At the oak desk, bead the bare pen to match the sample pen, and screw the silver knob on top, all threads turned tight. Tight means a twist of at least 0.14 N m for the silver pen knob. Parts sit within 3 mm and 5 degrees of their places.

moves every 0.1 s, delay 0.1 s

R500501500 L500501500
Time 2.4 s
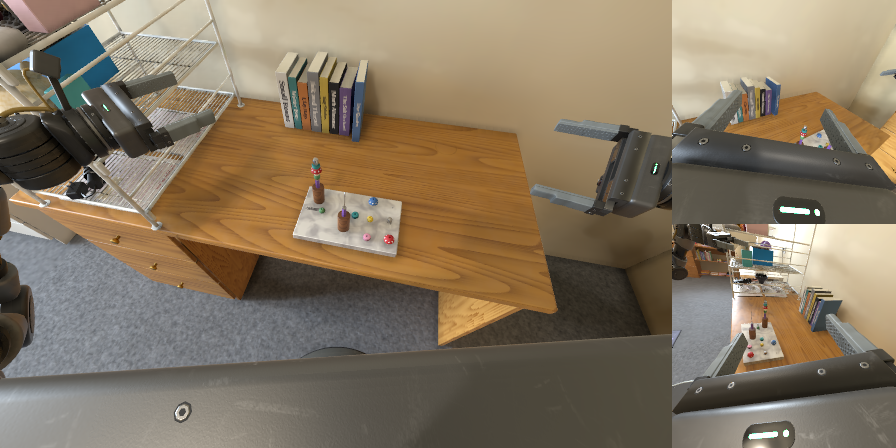C557 R586576327415514551544464582110e653591233 L443564351571507570570511429110e370606269

R500499500 L500499500
R500493500e500492501 L500493500e500491501
R500486500e500483500 L500486500e500483500
R500478500e500476500 L500478500e499476501
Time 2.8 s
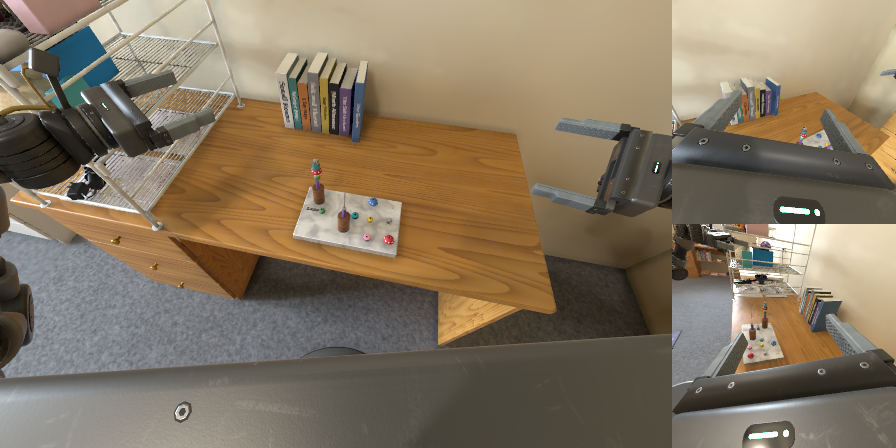C557 R586575327415514551544464582110e653591233 L443564351571507570570511429110e370606269

R500474499e501474501 L500474499e498472503
R500471500e502474502 L499471500e498471504
R500476500e501475501 L500476500e499474502
R500478500e501476501 L500478500e499475501
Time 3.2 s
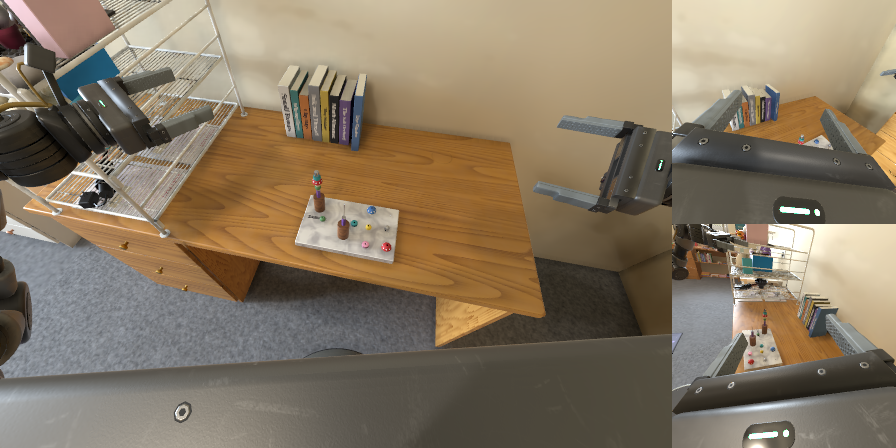C557 R586574327415514551544464582110e654591233 L443563351571507570570511429110e369606270

R500479500e500477500 L500479500e499476501
R500478500e500477501 L500478500e500476501
R500478500e500476500 L500479500e500476501
R500479500e500476500 L500479500e500476501
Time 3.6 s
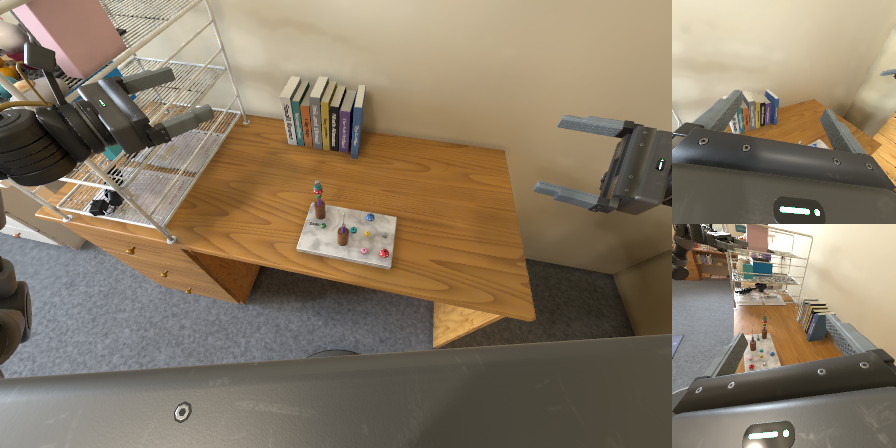C557 R586574328415514551544464582110e654591233 L443563351571507570570511429110e369606270

R500481500e500477500 L500480500e500478500
R500485500e499479499 L500484500e501481497
R500491500e499487499 L500492500e501488497
Le500496499
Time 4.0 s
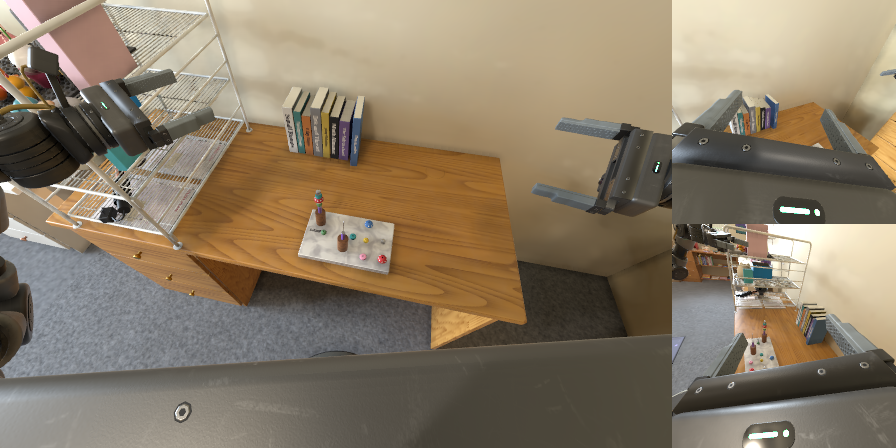C557 R586576328415514551544464582110e653591233 L443565351571507570570511429110e370606269

R500501500
hold
hold
hold
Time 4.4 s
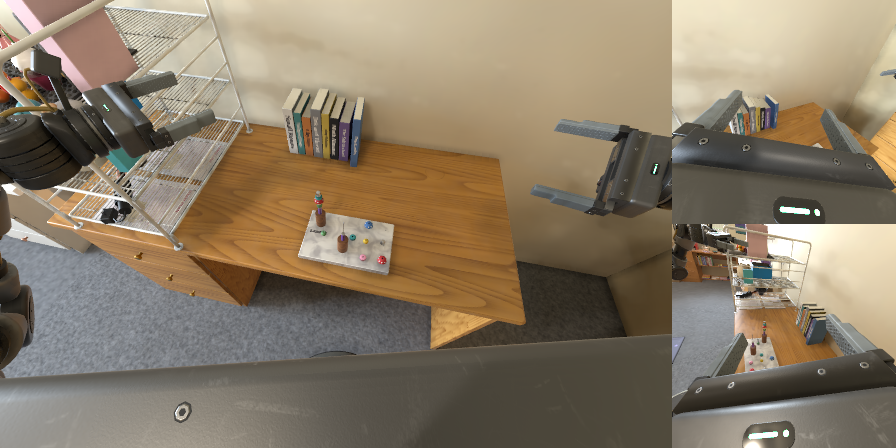C557 R586576327415514551544464582110e653591233 L443564351571507570570511429110e370606269

R493509499499500500460 L504510498499499500460
R486519499497500499460 L510522498498499501460
R477532498495500498460 L518536498497498501460
R472540497493501498460 L522545498496497501460
R469544497491501497460 L524550498495496502460
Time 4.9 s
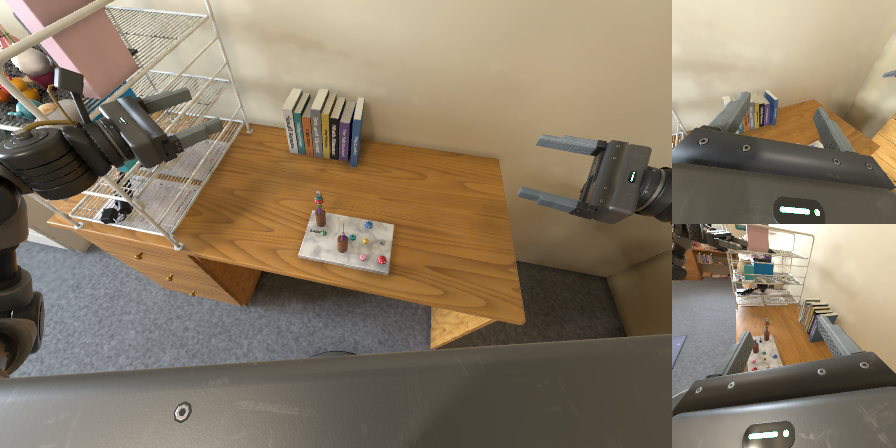C557 R579584327415518550543467584076e652594233 L448574350569510572571509430074e375614266

R468545496490501497468 L524551497494496502464
R468545496490501496500 L524550497493495502500
R468547497489502496500 L525551497493495502500e533529488
R468546497488502495500 L525550498493494503500e537529487
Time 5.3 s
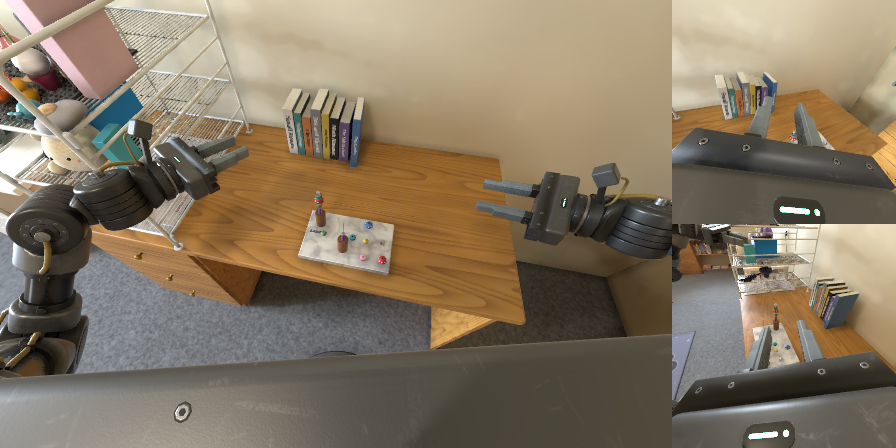C557 R565604326418530548543478587037e650598238 L459596349564519575576505435031e387626261

R468547497488503496500 L525552498492494503500e540529483
R469547497488503496500 L524552498492493503500e542528480
R470547496489503496500 L523550497493493503500e546527476
R470548496489502495500 L523551497493493503500
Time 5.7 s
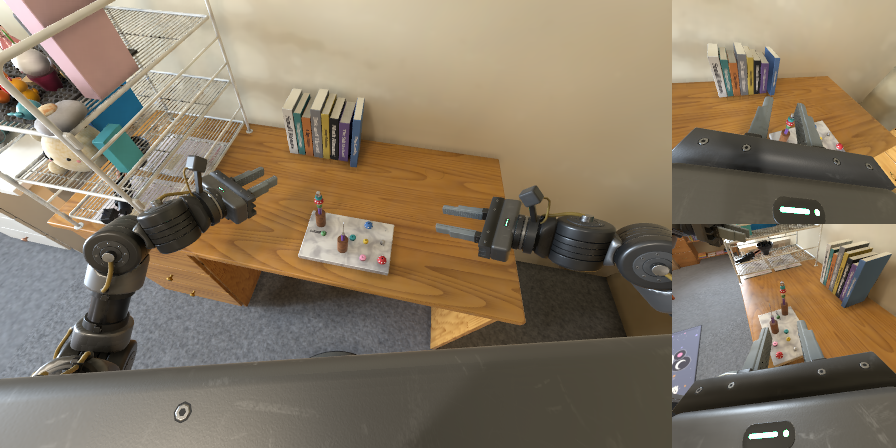C557 R554620325421540546546489588037e643608245 L468614348557528577580502440031e404638252

R471547497490502496500 L524550497493493503500
R473545497492502496500 L524552497493492503500
R477541497494502497500 L523551497494492503500
R485532498495502498500 L522551497495493503500
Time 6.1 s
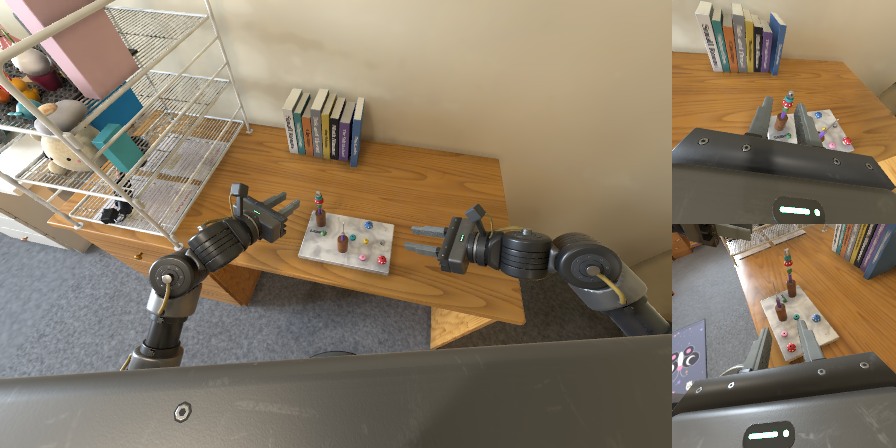C557 R542639323424550542548497588037e633620248 L477635347548538579586500449031e427646239

R491524498 L522550498495493503500e530504478
R496514499 L521548499496494502500e493500495
R498507500499500499500 L516545499496495502500e472498509
L509536499498496502500e477497511
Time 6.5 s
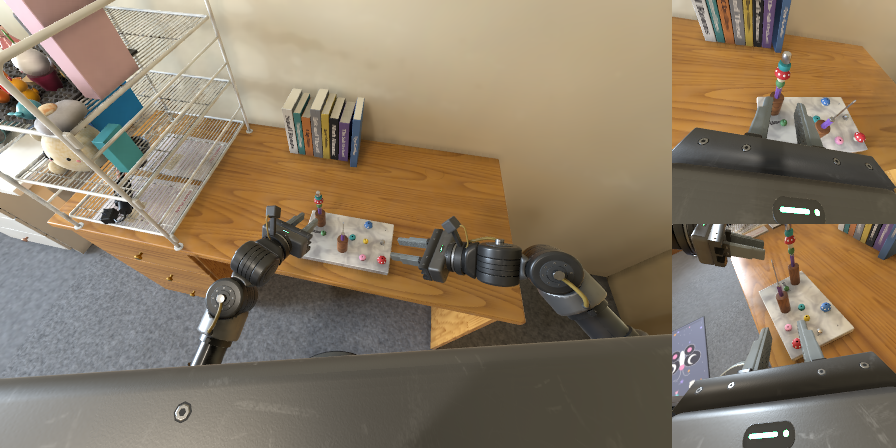C557 R539647323426552542549500587037e629623247 L486654347540545580590499455031e429646235

L505527499499497501500e487498509
L503514499e494499505
hold
hold
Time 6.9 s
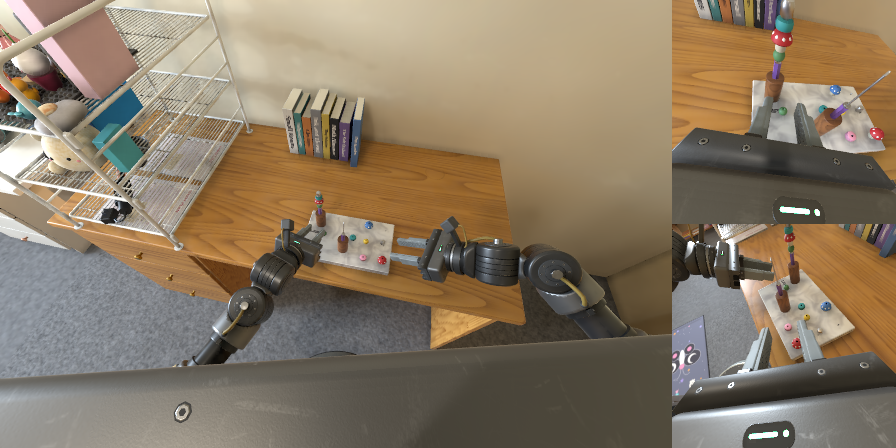C557 R539647323426553541549500587037e629623248 L488663346537546581591500458031e426646237

hold
hold
hold
hold
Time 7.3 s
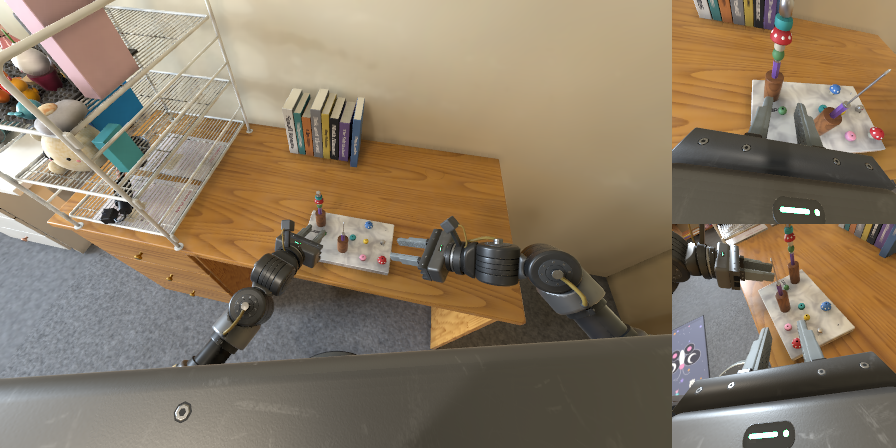C557 R539647323426553541549500587037e629623248 L488663346537546581591500459031e426646237

hold
R500502500
hold
hold
hold
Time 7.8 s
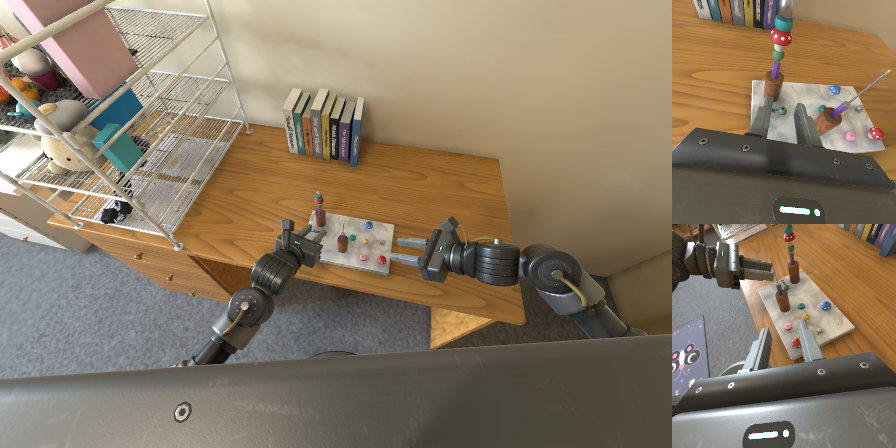C557 R539647323426553541549500587037e629623248 L488663346537546581591500459031e426646237

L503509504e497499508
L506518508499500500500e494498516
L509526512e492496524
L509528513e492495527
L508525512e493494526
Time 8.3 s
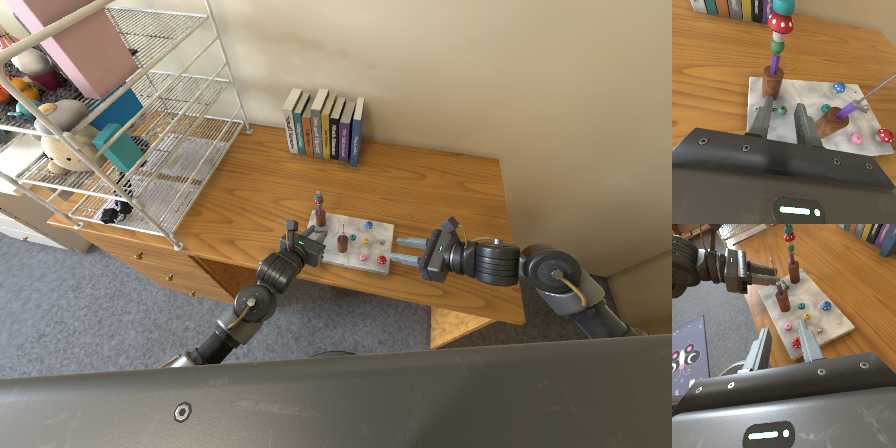C557 R539647323426553541549500587037e629623248 L491670350537547580591500459031e423644245

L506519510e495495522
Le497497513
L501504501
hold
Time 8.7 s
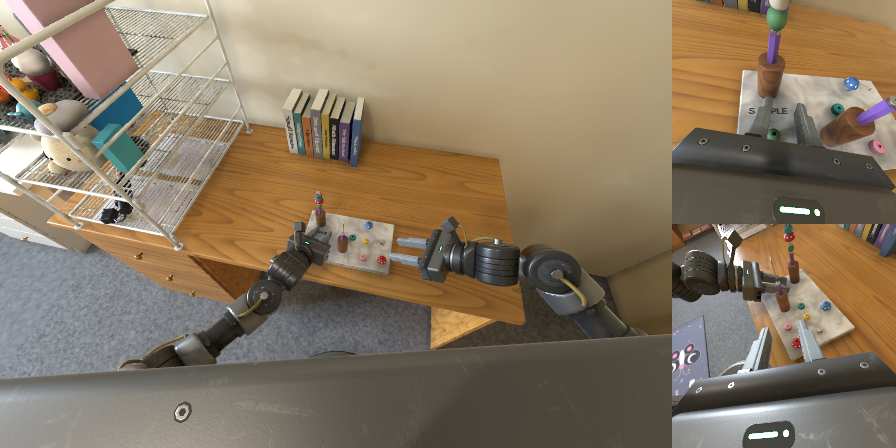C557 R539647323426553541549500587037e629623247 L493676353537547580591500459031e422643251

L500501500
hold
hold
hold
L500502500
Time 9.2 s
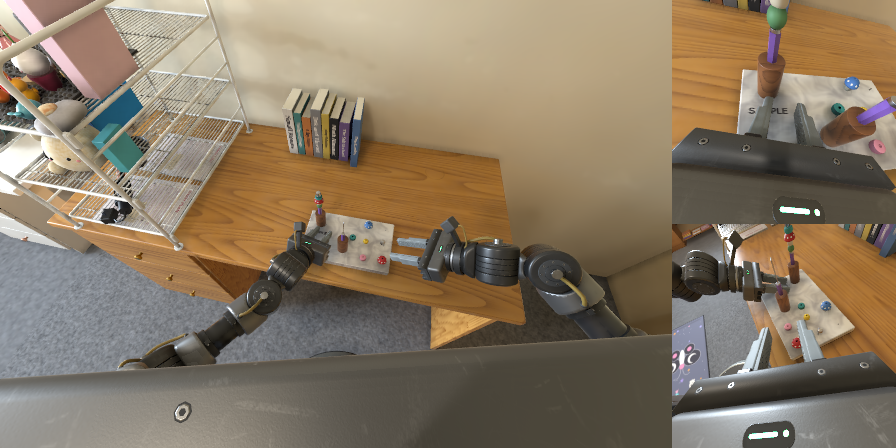C557 R539647323426553541549500587037e629623247 L493676353537547580591499459031e422643251

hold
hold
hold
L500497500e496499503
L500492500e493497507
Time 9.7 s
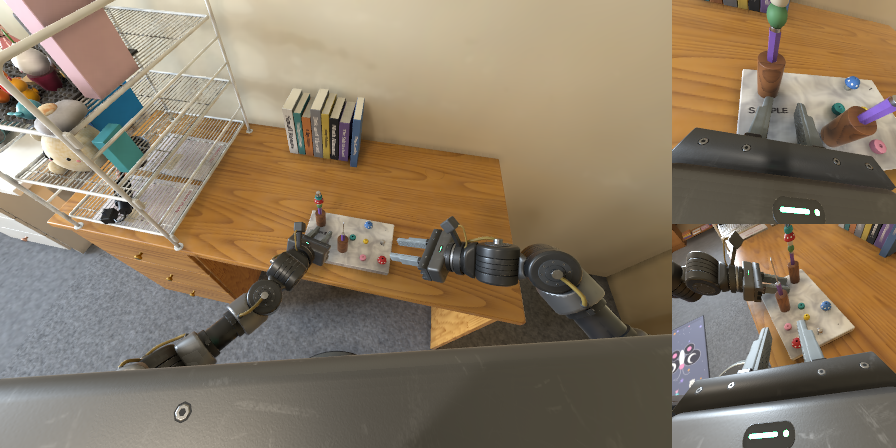C557 R539647323426553541549500587037e629623248 L493676353537547580591499459031e422643251

L499487500e489495511
L499485499e483493513
L491485491498505502500e468488513
L484486483497511503500e455484509
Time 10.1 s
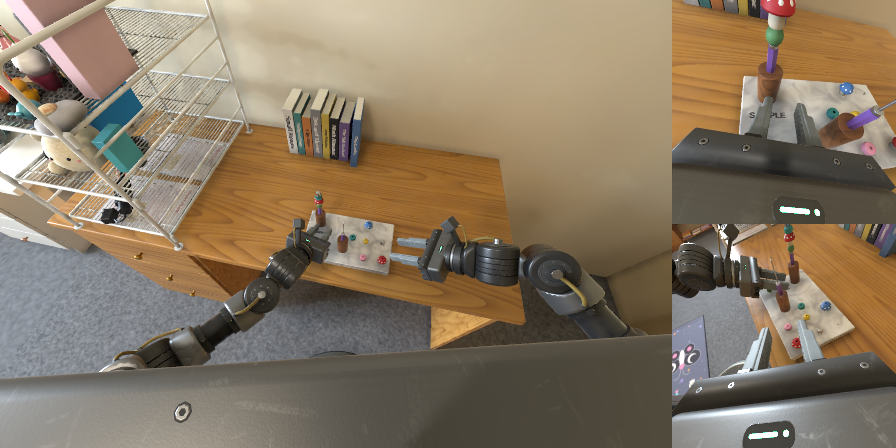C557 R539647323426553541549500587037e629623248 L493671353537547580591500458031e414640256

L478490478495515504500
L479496476495516504500
L479498478495516503500
L482501479495515503500
